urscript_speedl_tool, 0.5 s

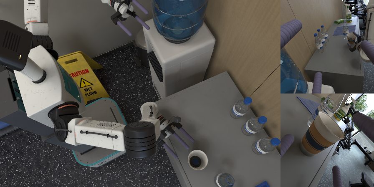R 77 1124 149, 67 9 -73, 6 -100 -6, 116. L -97 827 648, 65 7 -76, -76 1 -65, 116. Camera 2083, -11 93 36, 99 12 0

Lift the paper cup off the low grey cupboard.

speedl(in_tool([0.000, -0.012, 0.100, 0.00, 0.00, 0.00]), a=5) # right
rq_move(0) # right
speedl(in_tool([0.000, 0.000, -0.001, 0.00, 0.00, 0.00]), a=5) # left
rq_move(0) # left
